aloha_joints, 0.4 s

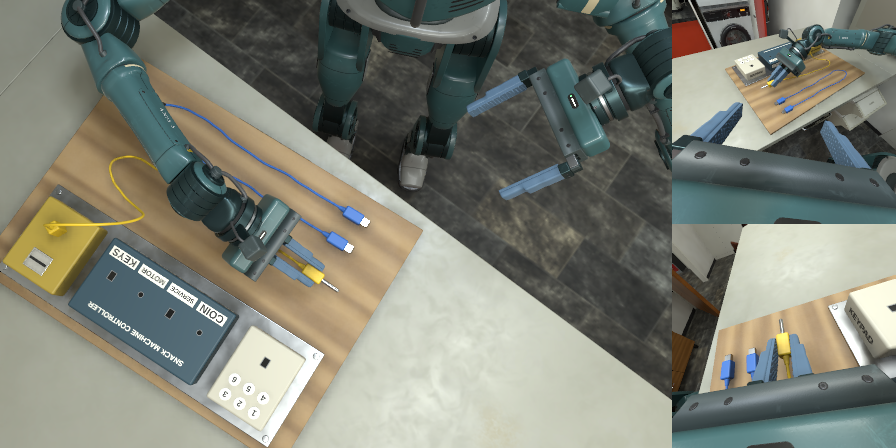R joints 68 46 -68 97 -78 47 -28, 540 -73 1106, 28 78 -56, 92 -38 -6, 18. L joints 48 44 -6 141 -92 89 6, 357 126 1275, 47 -72 -51, -87 -46 -17, 110. Torso joints 493. Base. Camera 628 -25 2016, -18 -3 -98, -21 98 1
[0.846, 0.763, -0.102, 2.460, -1.600, 1.555, 0.100, 1.00, 1.191, 0.808, -1.194, 1.697, -1.366, 0.814, -0.484, 0.16, 0.493, 0.000, 0.000, 0.000]

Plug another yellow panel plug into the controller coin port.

[0.845, 0.763, -0.101, 2.460, -1.600, 1.555, 0.100, 1.00, 1.374, 0.804, -1.209, 1.609, -1.310, 0.972, 0.184, 0.00, 0.493, 0.000, 0.000, 0.000]
